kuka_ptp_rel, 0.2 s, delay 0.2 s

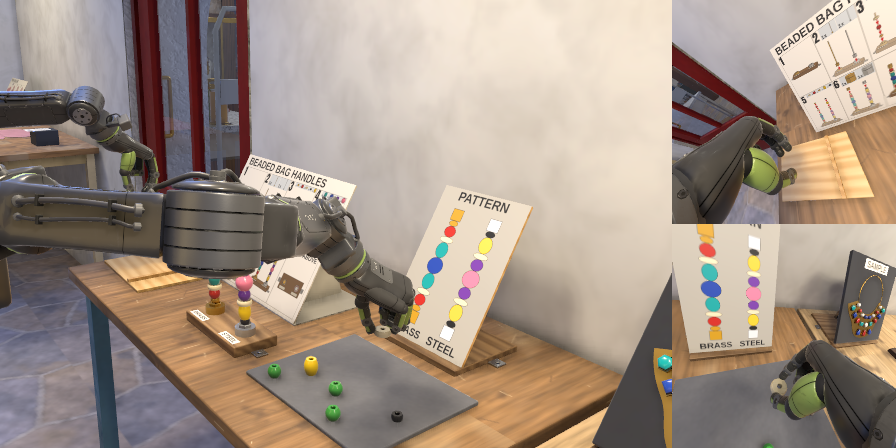R joints 99 67 -113 100 52 -55 98, 560 -390 112, 21 22 -95, 73 -68 0, 12, tips 15 26 124, 15 62 126, 6 43 70, -10 41 62, -21 40 56. L joints 103 67 -97 108 66 -70 55, 522 330 208, 1 0 -100, -99 -17 -1, 25, tips 15 -27 125, 23 -67 125, 6 -66 126, -10 -40 66, -21 -39 60. Torso joints 378. Base. Camera -145 -1018 547, 66 70 -27, 73 -69 2

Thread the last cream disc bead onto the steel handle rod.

R: PTP_REL {A1 1.20, A2 -2.43, A3 2.45, A4 5.93, A5 0.50, A6 -7.12, A7 5.03}
R: GRIP(0.0)
L: PTP_REL {A1 -0.05, A2 -0.02, A3 -0.03, A4 -0.04, A5 -0.03, A6 0.06, A7 0.00}
L: GRIP(24.7)
